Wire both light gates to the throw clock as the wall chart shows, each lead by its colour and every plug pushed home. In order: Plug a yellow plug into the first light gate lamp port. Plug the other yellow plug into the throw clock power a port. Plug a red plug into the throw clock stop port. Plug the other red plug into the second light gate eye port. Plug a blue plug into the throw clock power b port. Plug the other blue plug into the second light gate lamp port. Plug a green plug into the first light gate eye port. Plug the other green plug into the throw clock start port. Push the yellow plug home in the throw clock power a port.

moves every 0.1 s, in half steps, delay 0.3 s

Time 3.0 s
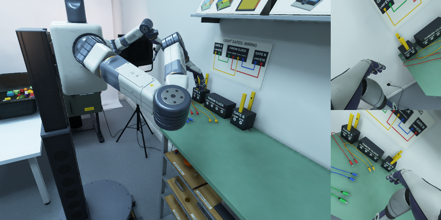C526 R526570454500600500588500547096t515488623i521606624m504606625r487607622l472604602e503553365 L493561570500600500412500453096t515512623i521394624m504394625r487393622l472396602e406551594

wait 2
R500502500e496494498 L500502500e496496500
Re493486493 Le492490499
Re491478491 Le490484499
Re489474491 Le488482499
Re487472488 Le486478498
Re487468488 Le484474498
Re487468490 Le484474498
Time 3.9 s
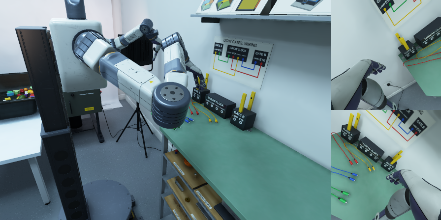C526 R526570454500600500588500547096t515488623i521606624m504606625r487607622l472604602e502551364 L493561570500600500412500453096t515512623i521394624m504394625r487393622l472396602e405550593

Re489468491 Le486476498
Re489470493 L500500500e488476497
R500500500e491474495 L500500500e490480497
Re493480495 Le492484497
R500498500 L500500500
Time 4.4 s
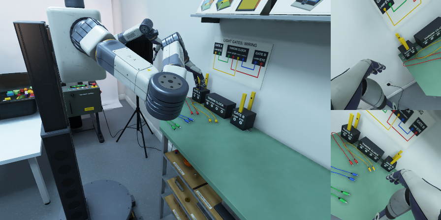C526 R526570454500600500588500547096t515488623i521606624m504606625r487607622l472604602e498542361 L493561570500600500412500453096t515512623i521394624m504394625r487393622l472396602e401543593

hold
hold
hold
R500500500 B500500496
B501500488
B502500479
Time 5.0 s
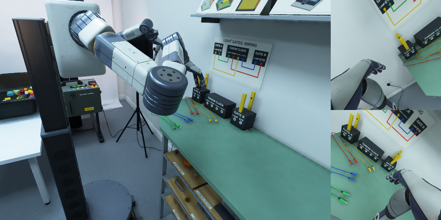C526 R526570454500600500588500547096t515488623i521606624m504606625r487607622l472604602e497540361 L493561570500600500412500453096t515512623i521394624m504394625r487393622l472396602e400541593

B502500471
B503500464
B503500456
B504500449
B504501442
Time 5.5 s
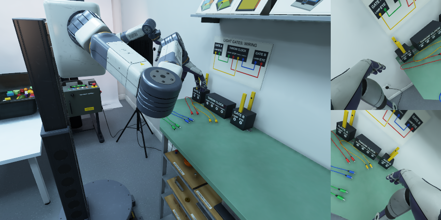C526 R526570447500600500591500542096t515488623i521606624m504606625r487607622l472604602e493540356 L499561565500600500409500458096t515512623i521394624m504394625r487393622l472396602e408541592

B505501436
B506501431
B507502426
B507502422
B507502418
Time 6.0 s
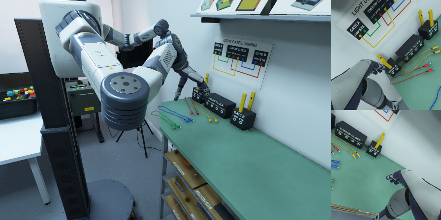C526 R523570421500600500598500522096t515488623i521606624m504606625r487607622l472604602e468539337 L522561542500600500402500478096t515512623i521394624m504394625r487393622l472396602e442541587

B507503414
B507504413
B507504412
B507504412
B506505412
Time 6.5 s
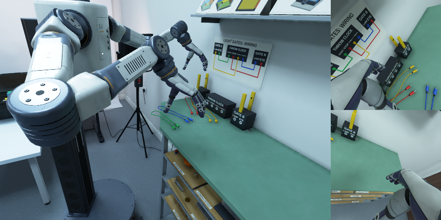C526 R513570392500600500600500496096t515488623i521606624m504606625r487607622l472604602e441539325 L542561509500600500400500503096t515512623i521394624m504394625r487393622l472396602e473541575

B506506413
B506505415
B505505418
B504505421
B503505426
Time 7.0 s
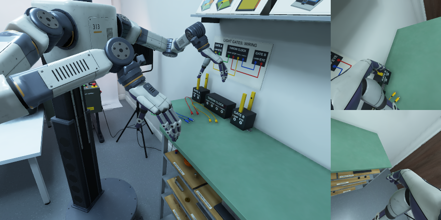C526 R487570360500600500593500463096t515488623i521606624m504606625r487607622l472604602e394539322 L555561460500600500407500537096t515512623i521394624m504394625r487393622l472396602e515541543

B503505431
B503505436
B502505443
B501504449
B501503457
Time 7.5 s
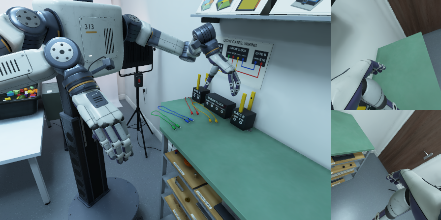C526 R463570345500600500581500441096t515488623i521606624m504606625r487607622l472604602e366539329 L553561425500600500419500559096t515512623i521394624m504394625r487393622l472396602e533541518

B501502464
B501502472
B501502480
B500501488
hold
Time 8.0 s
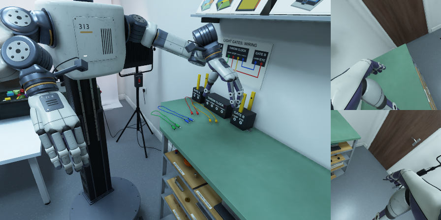C526 R442570338500600500569500427096t515488623i521606624m504606625r487607622l472604602e344539341 L545561400500600500431500573096t515512623i521394624m504394625r487393622l472396602e543541494

hold
hold
hold
hold
L500500496498500500500
